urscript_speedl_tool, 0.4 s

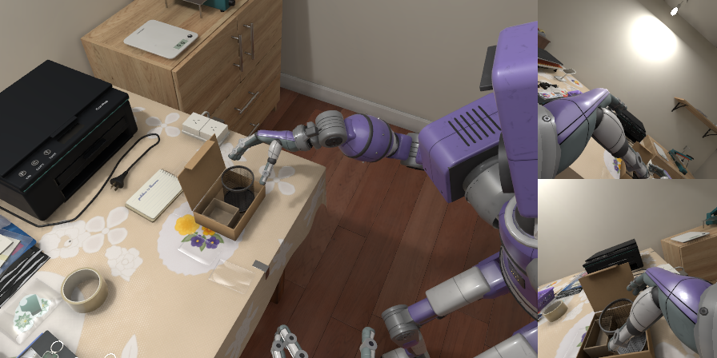R -48 818 711, -61 57 -55, -71 -8 70, 92, tips 15 -6 125, 21 101 125, 4 100 125, -12 101 122. L 76 568 203, -12 16 98, 97 21 8, 96, tips 15 12 123, 21 -106 124, 4 -106 125, -13 -107 122. Camera 937, 0 77 64, 100 0 0

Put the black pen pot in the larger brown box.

speedl(in_tool([0.018, -0.071, -0.211, 0.00, 0.00, 0.00]), a=5) # right
rq_move(10) # right
set_thumb([0.000, 0.000, 0.000]) # right
set_index([0.000, 0.000, 0.000]) # right
set_middle([0.000, 0.000, 0.000]) # right
set_ring([0.000, 0.000, 0.000]) # right
speedl(in_tool([0.000, 0.000, 0.000, 0.00, 0.00, 0.00]), a=5) # left
rq_move(0) # left
set_thumb([0.000, 0.000, 0.000]) # left
set_index([0.000, 0.000, 0.000]) # left
set_middle([0.000, 0.000, 0.000]) # left
set_ring([0.000, 0.000, 0.000]) # left
